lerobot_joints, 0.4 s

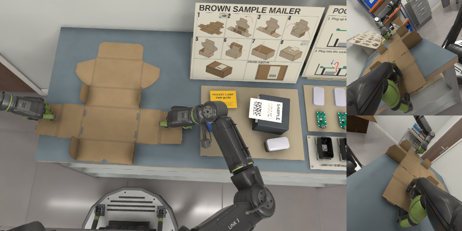R joints 34 49 -43 87 98 -70 -72, 444 -226 0, 2 10 -99, 5 99 10, 31, tips 16 15 107, 16 78 107, 6 43 74, -10 40 66, -21 39 60. L joints 49 52 -60 74 112 -72 -87, 464 268 2, 0 -11 -99, 4 99 -11, 31, tips 16 -14 107, 16 -78 108, 6 -43 74, -10 -40 66, -22 -39 60. Torso joints 417. Base. Camera 164 -228 1014, 31 1 -95, 3 -100 0
{"right_j1.pos": 34.4, "right_j2.pos": 49.4, "right_j3.pos": -42.5, "right_j4.pos": 86.9, "right_j5.pos": 97.8, "right_j6.pos": -70.2, "right_j7.pos": -71.6, "right_grip.pos": 32, "right_thumb_x.pos": 15.8, "right_thumb_y.pos": 14.8, "right_thumb_z.pos": 107.2, "right_index_x.pos": 15.8, "right_index_y.pos": 78.3, "right_index_z.pos": 107.4, "right_middle_x.pos": 6.1, "right_middle_y.pos": 43.2, "right_middle_z.pos": 73.9, "right_ring_x.pos": -9.8, "right_ring_y.pos": 40.0, "right_ring_z.pos": 65.9, "right_little_x.pos": -21.3, "right_little_y.pos": 39.4, "right_little_z.pos": 59.8, "left_j1.pos": 48.8, "left_j2.pos": 52.1, "left_j3.pos": -59.9, "left_j4.pos": 73.7, "left_j5.pos": 112.3, "left_j6.pos": -72.3, "left_j7.pos": -86.9, "left_grip.pos": 32, "left_thumb_x.pos": 16.3, "left_thumb_y.pos": -14.5, "left_thumb_z.pos": 107.5, "left_index_x.pos": 16.0, "left_index_y.pos": -77.9, "left_index_z.pos": 107.8, "left_middle_x.pos": 6.1, "left_middle_y.pos": -43.4, "left_middle_z.pos": 74.0, "left_ring_x.pos": -9.7, "left_ring_y.pos": -39.9, "left_ring_z.pos": 66.3, "left_little_x.pos": -21.6, "left_little_y.pos": -39.2, "left_little_z.pos": 59.5, "t1.pos": 416.8, "forward.pos": 0.0, "left.pos": 0.0, "turn_left.pos": 0.0}

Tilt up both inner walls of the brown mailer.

{"right_j1.pos": 32.7, "right_j2.pos": 49.2, "right_j3.pos": -40.1, "right_j4.pos": 85.2, "right_j5.pos": 103.0, "right_j6.pos": -70.8, "right_j7.pos": -75.7, "right_grip.pos": 30, "right_thumb_x.pos": 16.4, "right_thumb_y.pos": 16.3, "right_thumb_z.pos": 107.0, "right_index_x.pos": 15.2, "right_index_y.pos": 78.3, "right_index_z.pos": 107.4, "right_middle_x.pos": 6.1, "right_middle_y.pos": 43.3, "right_middle_z.pos": 74.0, "right_ring_x.pos": -9.9, "right_ring_y.pos": 40.0, "right_ring_z.pos": 65.9, "right_little_x.pos": -21.0, "right_little_y.pos": 39.4, "right_little_z.pos": 59.9, "left_j1.pos": 49.7, "left_j2.pos": 52.1, "left_j3.pos": -61.4, "left_j4.pos": 76.3, "left_j5.pos": 108.6, "left_j6.pos": -70.9, "left_j7.pos": -83.3, "left_grip.pos": 30, "left_thumb_x.pos": 15.8, "left_thumb_y.pos": -16.8, "left_thumb_z.pos": 106.2, "left_index_x.pos": 15.8, "left_index_y.pos": -77.9, "left_index_z.pos": 107.1, "left_middle_x.pos": 6.1, "left_middle_y.pos": -43.4, "left_middle_z.pos": 74.0, "left_ring_x.pos": -9.8, "left_ring_y.pos": -39.9, "left_ring_z.pos": 66.3, "left_little_x.pos": -21.5, "left_little_y.pos": -39.2, "left_little_z.pos": 59.6, "t1.pos": 416.6, "forward.pos": 0.0, "left.pos": -0.1, "turn_left.pos": 0.0}
